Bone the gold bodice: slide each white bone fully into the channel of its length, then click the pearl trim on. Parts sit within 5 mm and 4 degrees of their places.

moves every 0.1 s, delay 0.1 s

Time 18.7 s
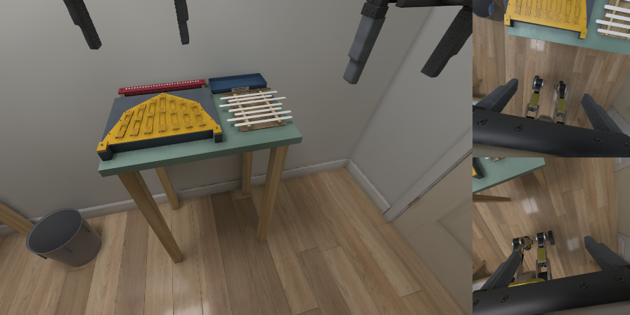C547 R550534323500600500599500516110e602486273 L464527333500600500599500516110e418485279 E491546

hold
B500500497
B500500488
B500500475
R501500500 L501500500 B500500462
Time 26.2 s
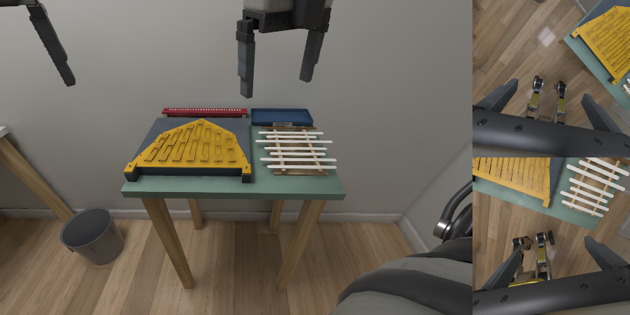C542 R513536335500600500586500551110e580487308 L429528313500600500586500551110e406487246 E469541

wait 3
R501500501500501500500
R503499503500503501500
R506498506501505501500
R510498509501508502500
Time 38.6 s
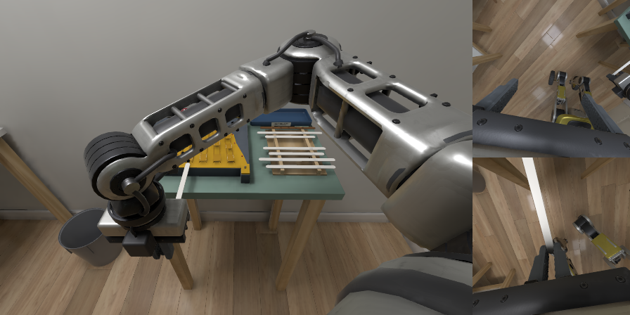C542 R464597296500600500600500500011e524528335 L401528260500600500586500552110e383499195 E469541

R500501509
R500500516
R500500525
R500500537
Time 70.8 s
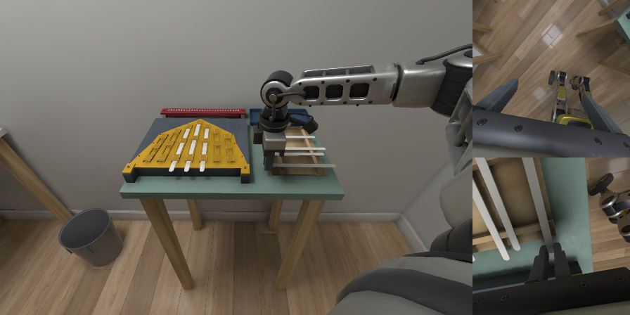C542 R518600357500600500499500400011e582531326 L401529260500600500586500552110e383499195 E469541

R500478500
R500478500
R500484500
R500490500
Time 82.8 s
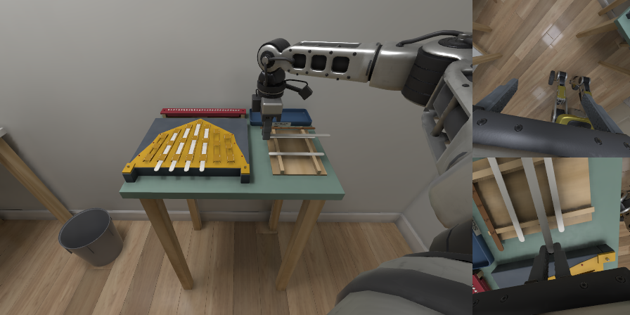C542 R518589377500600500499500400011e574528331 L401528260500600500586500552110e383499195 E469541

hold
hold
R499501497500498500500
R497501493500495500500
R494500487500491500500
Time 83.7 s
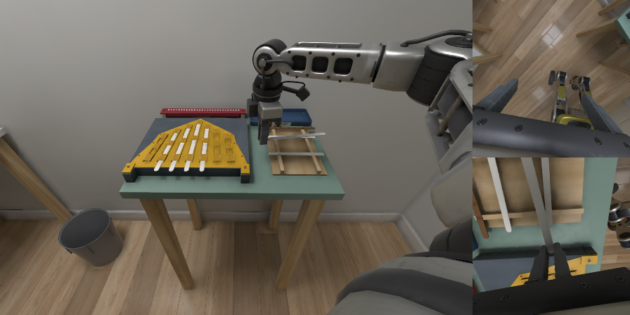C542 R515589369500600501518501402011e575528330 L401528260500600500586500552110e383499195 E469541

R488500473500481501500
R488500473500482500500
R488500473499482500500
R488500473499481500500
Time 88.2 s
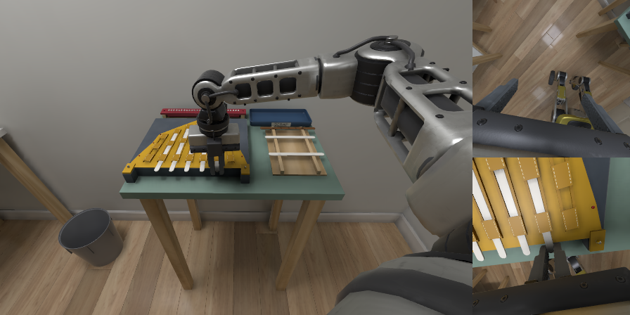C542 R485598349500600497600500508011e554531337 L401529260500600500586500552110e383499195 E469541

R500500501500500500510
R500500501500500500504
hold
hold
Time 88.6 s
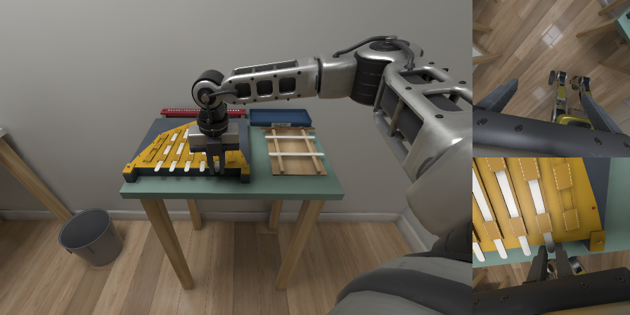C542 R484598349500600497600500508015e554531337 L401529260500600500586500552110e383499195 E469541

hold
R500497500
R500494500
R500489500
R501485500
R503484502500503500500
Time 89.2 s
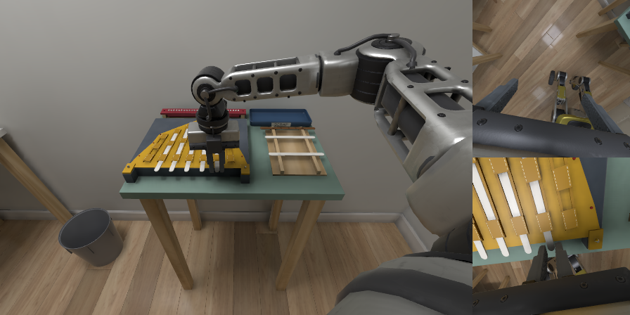C542 R485596349500600497600500508015e554530337 L401529260500600500586500552110e383499195 E469541

R505487503500507500503
R509492505500512500500
R512496507500516500500
R515499508500518500500
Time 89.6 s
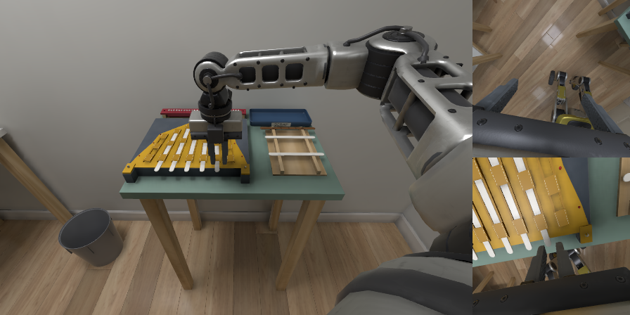C542 R487590351500600498600500498018e557528336 L401529260500600500586500552110e383499195 E469541

R515500509501519500500
R515500509501520500500
R515500508500520500500
R515500508500519500500
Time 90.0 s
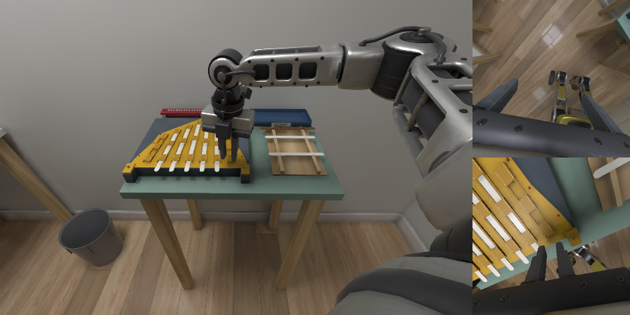C542 R493590354499600499595501470018e563528335 L401529260500600500586500552110e383499195 E469541

R515500509500519499500e509498497
R515500509500519499500e511497496
R515500509500519500500e511498496
R515501509500519500500
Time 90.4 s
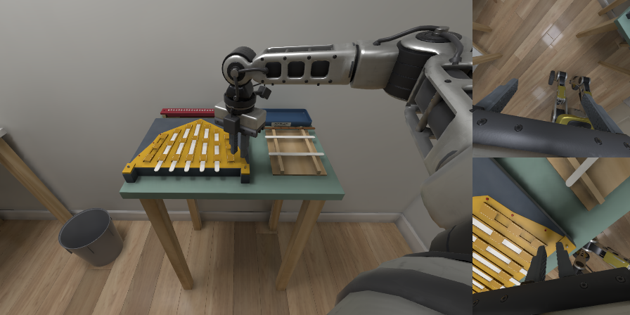C542 R500590358499600499583500444018e567527333 L401529260500600500586500552110e383499195 E469541

R515500509501520500500
R515500509501520499500
R515500508500519499500
R515500509500519500500
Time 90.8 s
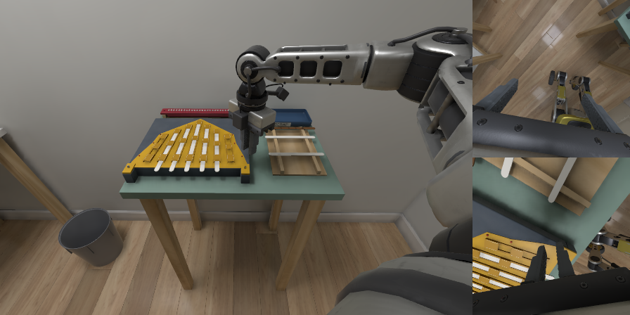C542 R506590362499600500563500423018e572527332 L401529260500600500586500552110e383499195 E469541

R515500509500519500500
R515500509500519500500
R515500508500519499500
R515500508500519499500
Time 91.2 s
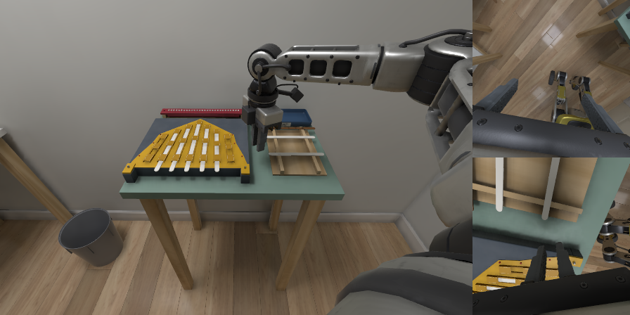C542 R513590366499600500539500408018e575528330 L401529260500600500586500552110e383499195 E469541

R515502508500519500500
R514506508501518500500
R513509508500516499500
R509512505500511499500
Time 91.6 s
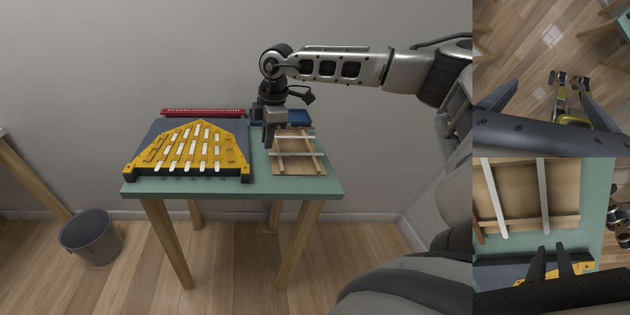C542 R519591369500600500512500401018e578529329 L401529260500600500586500552110e383499195 E469541

R505513503500507500500
R503511501
R502507501500501500500
R500503500
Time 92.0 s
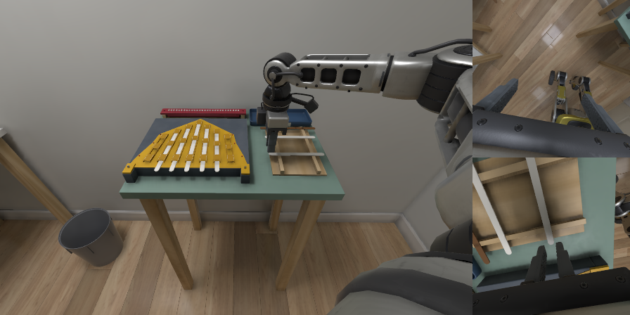C542 R522596371500600500500500400018e579531328 L401529260500600500586500552110e383499195 E469541

hold
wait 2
R500501500
R500503500
R500506500
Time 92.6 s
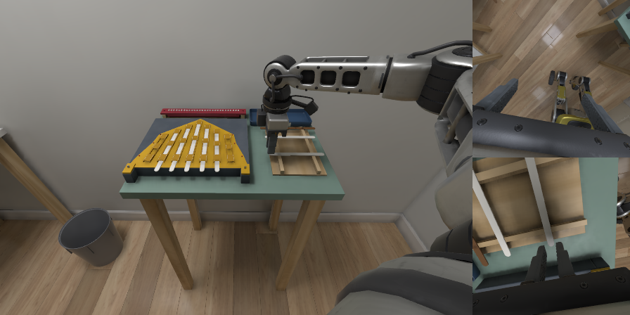C542 R522597371500600500499500400018e579531328 L401529260500600500586500552110e383499195 E469541

R500508500
R500509499
R500509499
R499507500e499498500
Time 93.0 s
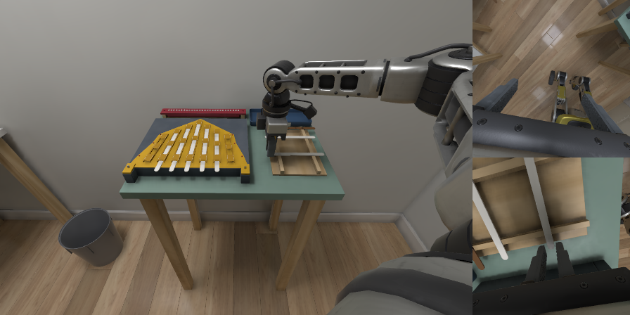C542 R522600371500600500499500400018e579532329 L401529260500600500586500552110e383499195 E469541

R500504500
hold
hold
R500500500500500500482
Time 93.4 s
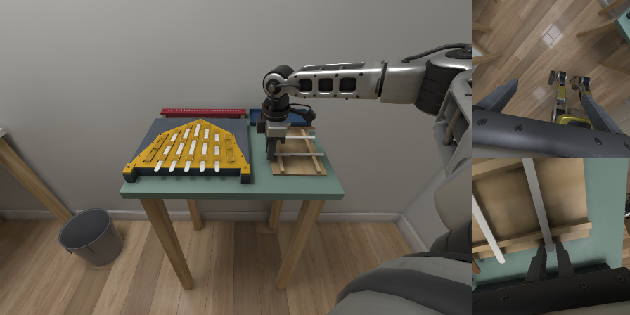C542 R522602370500600500500500400018e578531329 L401529260500600500586500552110e383499195 E469541

hold
hold
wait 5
R500497500
R500493500
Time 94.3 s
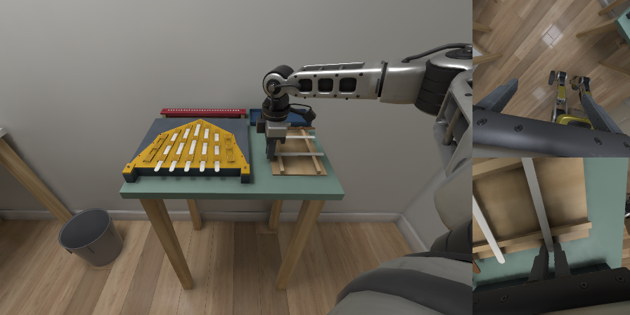C542 R522602370500600500499500400011e578532329 L401529260500600500586500552110e383499195 E469541

R500486500
R500480500
R500477500
R500479500
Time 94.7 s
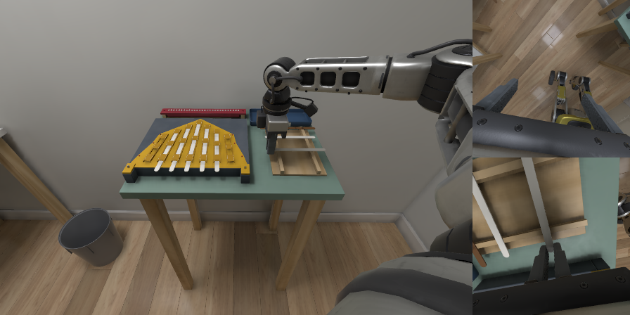C542 R522596370500600500500500400011e579530328 L401529260500600500586500552110e383499195 E469541

R500484500
R500490500
R500495500
hold
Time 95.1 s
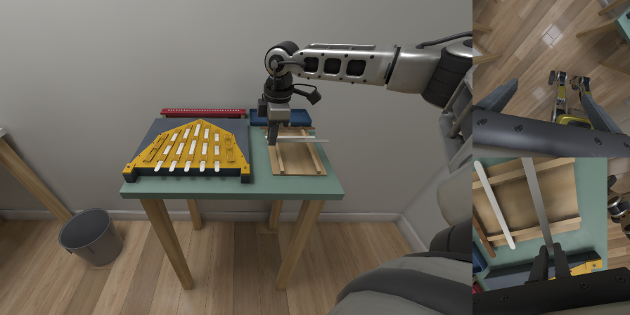C542 R522589370500600500500500400011e580528328 L401529260500600500586500552110e383499195 E469541

hold
R495500498500498500500
R489500494500495500500
R478500487500490500500
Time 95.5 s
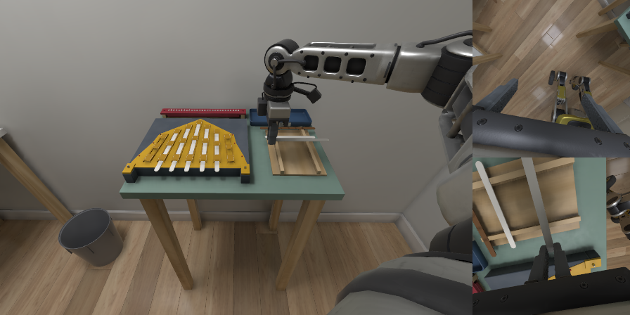C542 R521589370500600500500500400011e579528328 L401529260500600500586500552110e383499195 E469541

R468500481500486500500
R461500477500483500500
R458500475500481501500e475494510
R458500474500481501500
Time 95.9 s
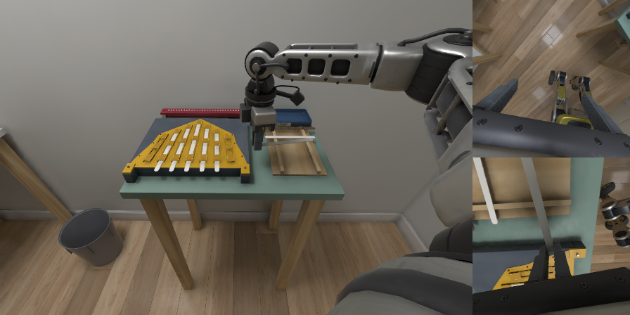C542 R509589363500600500520500402011e573528331 L401529260500600500586500552110e383499195 E469541

R458500474500481501500
R457501474500481500500
R457500475500481500500
R457499475500481500500
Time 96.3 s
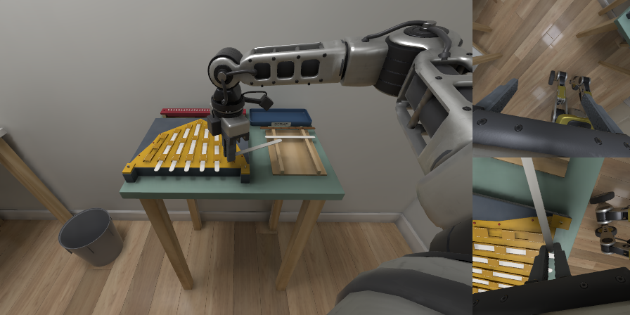C542 R490589352500600500547501412011e560526335 L401528260500600500586500552110e383499195 E469541

R458500474499481501500
R457500474499481501500
R457500475500481500500e460498500
R457500475500480500500e458497497
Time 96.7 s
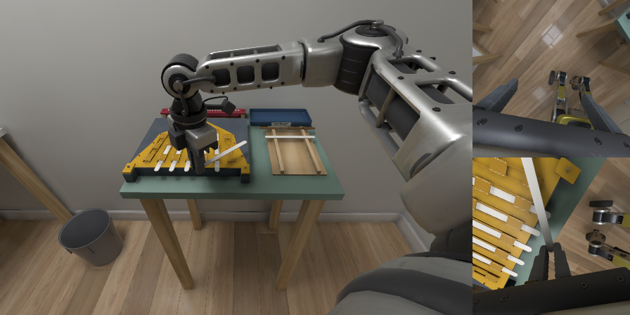C542 R472589341499600499570500428011e544526337 L401528260500600500586500552110e383499195 E469541

R457500474500480501500
R458502474500481501500
R458503475500481501500
R458507475500481500500
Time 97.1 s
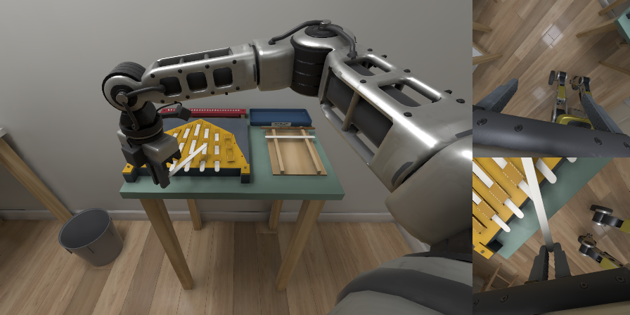C542 R453589330499600499587500451011e525526335 L401529260500600500586500552110e383499195 E469541

R458509475500481500500
R463512477500483501500
R469512482500486501500
R480509488500491501500
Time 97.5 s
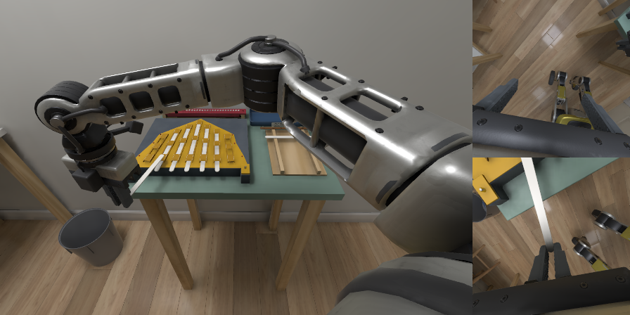C542 R436593319500600499597500477011e507529329 L401529260500600500586500552110e383499195 E469541

R489506494501496500500
R496503498
R499501499500499500500
hold
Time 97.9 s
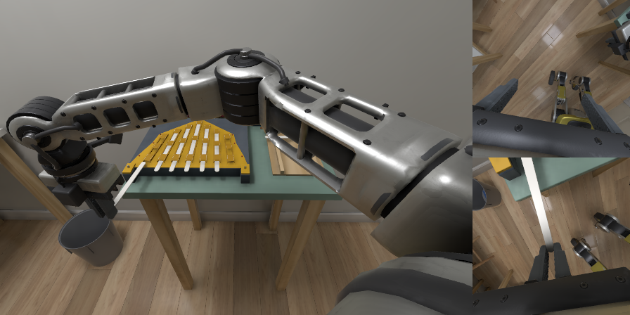C542 R430596316500600500599500486011e501532325 L401529260500600500586500552110e383499195 E469541

hold
R500501501
R500502501500501500500
R500503501499501500500
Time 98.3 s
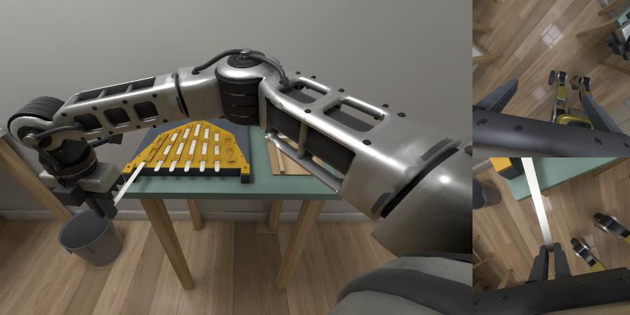C542 R430596316500600499599500486011e501532325 L401529260500600500586500552110e383499195 E469541

R500504501499501500500
R501504502
R501502505
R501501510
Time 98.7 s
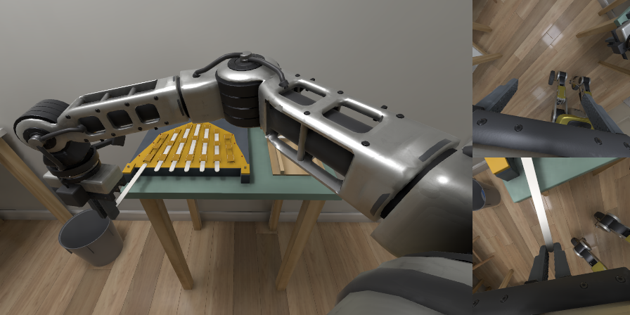C542 R430598317500600499599500485011e501533325 L401529260500600500586500552110e383499195 E469541

R502500517
R504500527
R505500536
R506500543
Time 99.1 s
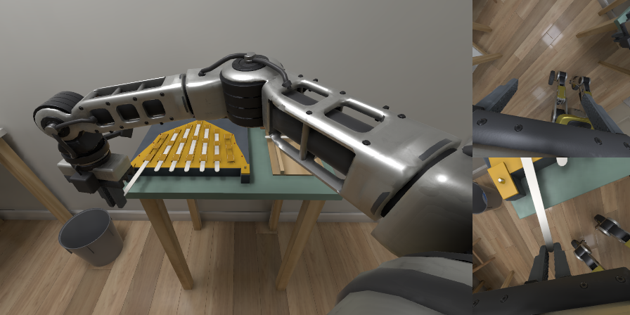C542 R431598326500600498599500485011e503533326 L401529260500600500586500552110e383499195 E469541

R506500545500500500500
R506500541
R505500534
R503500524
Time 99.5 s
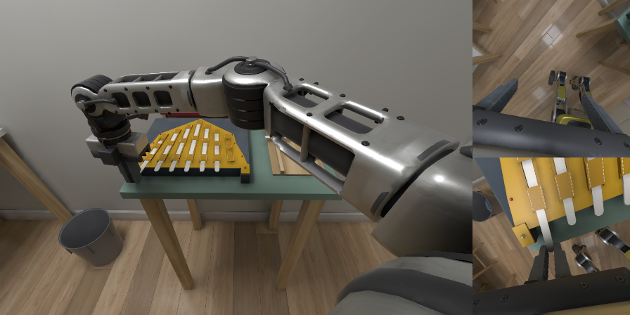C542 R434598344500600497599500485011e504535326 L401529260500600500586500552110e383499195 E469541

R502500514
R501500507
R500500504
hold
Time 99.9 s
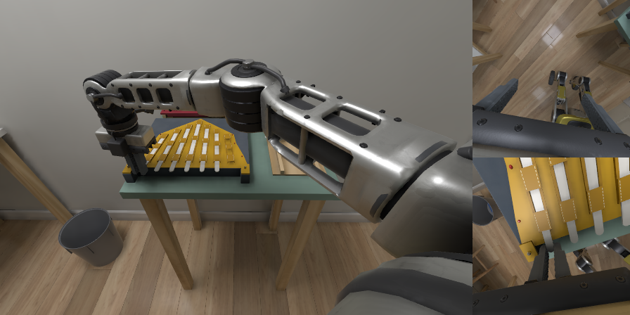C542 R435598349500600498599500485011e503535326 L401529260500600500586500552110e383499195 E469541

hold
hold
R500499500500500500510
R500499500500500500504
hold
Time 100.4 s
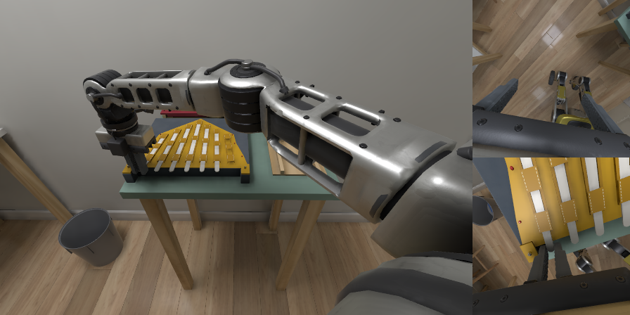C542 R435598350500600498599500485021e502535325 L401529260500600500586500552110e383499195 E469541

hold
R500499500
R500497500
R500492500
R501486500
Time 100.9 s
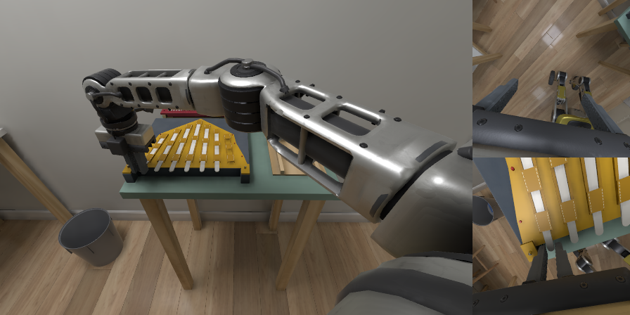C542 R435597350500600498599500485015e502535326 L401529260500600500586500552110e383499195 E469541

R505484502500502500500
R512486506500506500500
R522490511500511500503
R532495516500515500500
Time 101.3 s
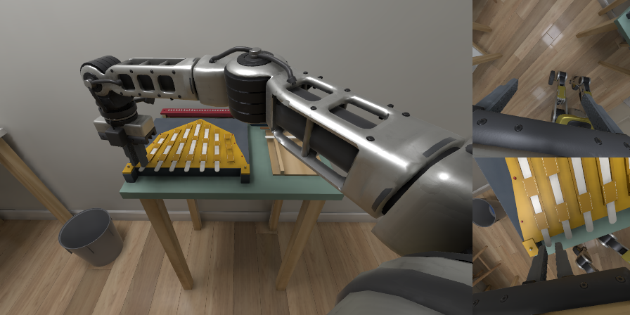C542 R437591351499600498598500481015e505532327 L401529260500600500586500552110e383499195 E469541

R539499519500518500500
R541500520500519500500
R542500521500520500500
R542500521500520500500e537495509
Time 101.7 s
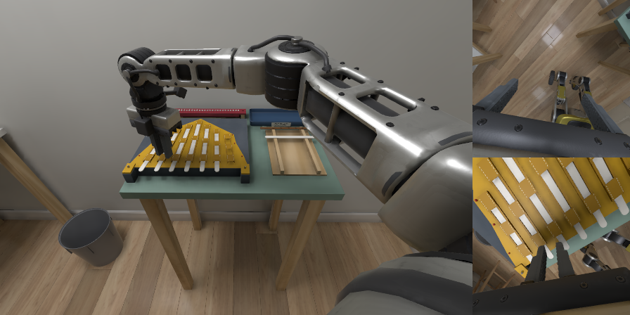C542 R452590358499600499590501457018e521530334 L401529260500600500586500552110e383499195 E469541

R542500521500520499500
R542500520500520499500
R542500521500520500500
R542500521500520500500
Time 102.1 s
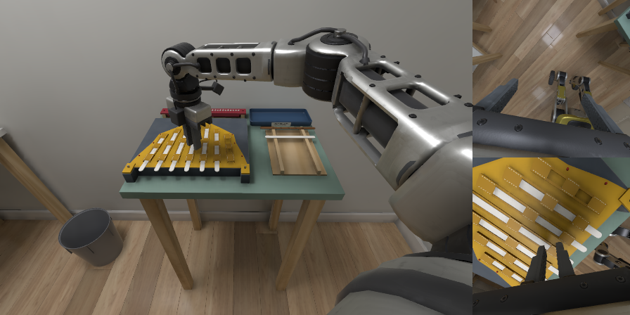C542 R471590367499600500574501432018e536528337 L401528260500600500586500552110e383499195 E469541

R542500521500520499500
R541500520500519499500
R542500520500519500500
R542500521500520500500
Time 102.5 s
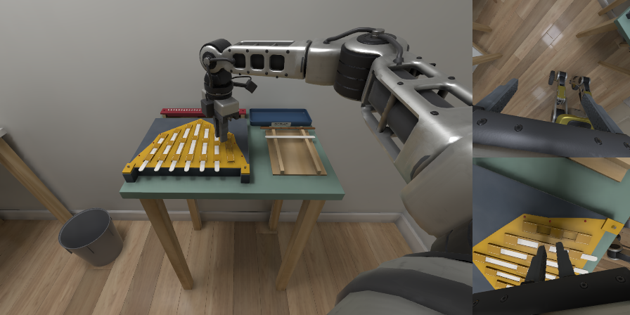C542 R488590376499600500551500414018e550529337 L401528260500600500586500552110e383499195 E469541

R542500521500520499500
R542501521500520499500
R541503520500519500500
R538507519500518500500e513499497
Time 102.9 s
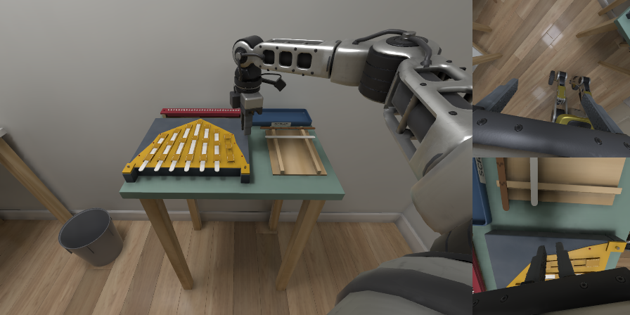C542 R507590385499600500523500403018e560529336 L401528260500600500586500552110e383499195 E469541

R531511515500515499500e508500498
R521513510500510499500e505506499
R511513506500505500500e502508500
R504509503e500503500
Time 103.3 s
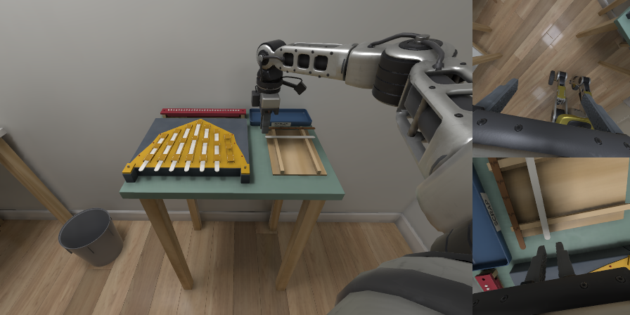C542 R520594391500600500502500400018e564530335 L401528260500600500586500552110e383499195 E469541

R501505500e501502500
Re500500500
hold
hold
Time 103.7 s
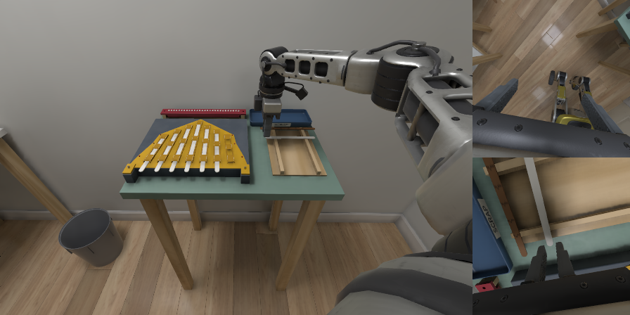C542 R521597392500600500500500400018e564532335 L401529260500600500586500552110e383499195 E469541

hold
hold
R500501501
R500503501501501499500
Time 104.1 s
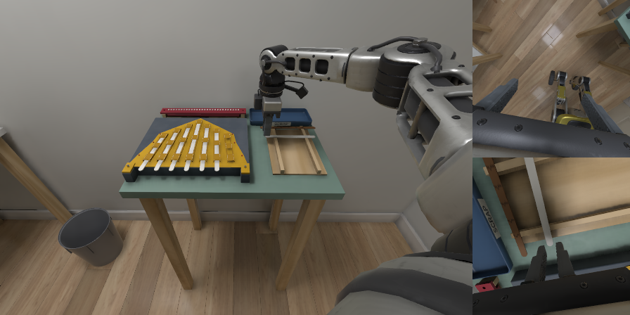C542 R521596392500600500500500400018e564531335 L401528260500600500586500552110e383499195 E469541

R500506501
R500508500
R501509500
R500509500
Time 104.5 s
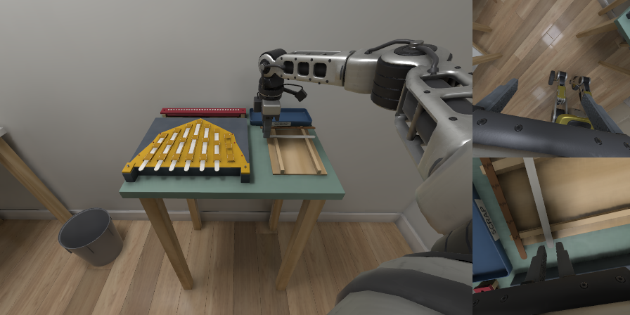C542 R521599392501600501499501400018e564532335 L401528260500600500586500552110e383499195 E469541

R500507501
R500504500
hold
hold
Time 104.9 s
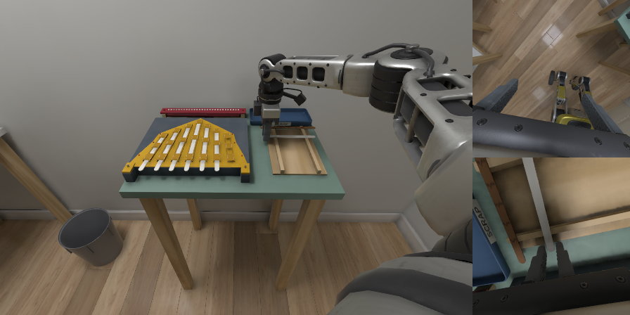C542 R521601392501600501499501400018e563533335 L401528260500600500586500552110e383499195 E469541

hold
R500500500500500500482
hold
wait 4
R500497500
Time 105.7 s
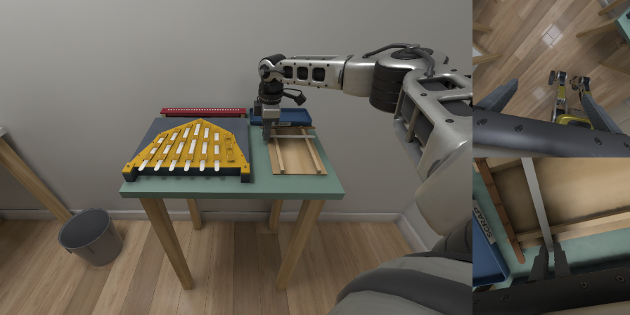C542 R521601392501600501499501400011e563533335 L401528260500600500586500552110e383499195 E469541

R500493500
R500486500
R500480500
R500477500499500500500
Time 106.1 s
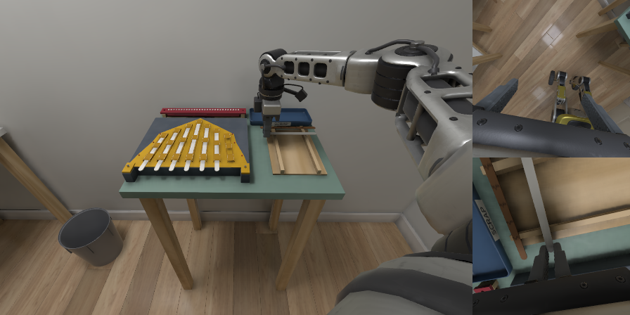C542 R521597392500600501499501400011e564532335 L401528260500600500586500552110e383499195 E469541

R500479500
R500484500
R500490500
R500495500
